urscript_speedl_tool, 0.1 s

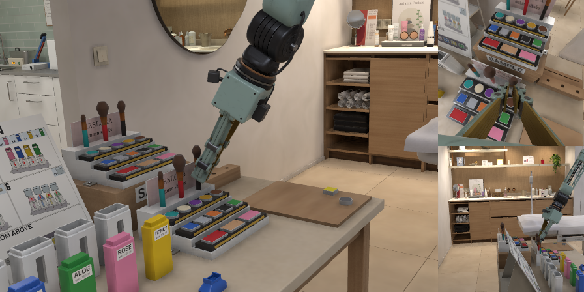R -52 343 1139, -47 86 19, 36 0 93, 10. Camera 455, -1 25 97, 100 5 0

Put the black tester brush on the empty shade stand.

speedl(in_tool([-0.016, 0.003, 0.022, 0.00, 0.00, 0.00]), a=5)
rq_move(255)
